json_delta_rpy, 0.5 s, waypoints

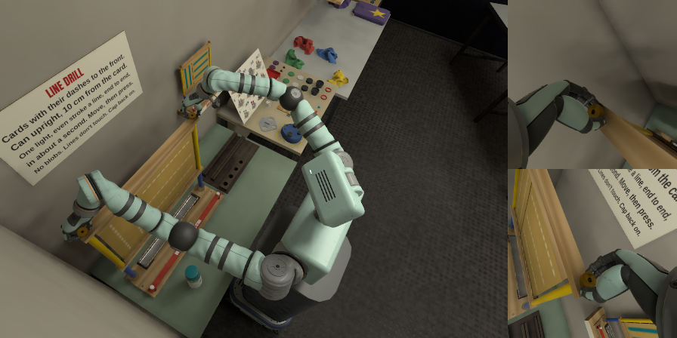R 616 -129 622, -1 0 -100, 82 57 -1, 21, tips 12 23 104, 20 58 105, 5 56 105. L 586 431 622, 0 0 -100, -26 -97 0, 21, tips 14 -24 104, 20 -57 105, 6 -59 105. Base. Camera 65 466 1481, 21 -51 -84, -85 -52 10

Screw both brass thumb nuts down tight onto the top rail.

{"right": {"position": {"x": -0.8, "y": 1.0, "z": -3.5}, "rotation": {"roll": -0.1, "pitch": -0.4, "yaw": -64.5}, "grip": 0.07, "thumb": {"thumb_x": 2.8, "thumb_y": 9.4, "thumb_z": -2.2}, "index": {"index_x": -0.9, "index_y": -4.9, "index_z": -0.9}, "middle": {"middle_x": 0.1, "middle_y": -4.3, "middle_z": -2.1}}, "left": {"position": {"x": -1.4, "y": 0.7, "z": -3.0}, "rotation": {"roll": 0.0, "pitch": -0.2, "yaw": -64.8}, "grip": 0.08, "thumb": {"thumb_x": -2.0, "thumb_y": -9.7, "thumb_z": -2.9}, "index": {"index_x": -0.9, "index_y": 4.1, "index_z": -0.8}, "middle": {"middle_x": 0.0, "middle_y": 5.9, "middle_z": -1.9}}}
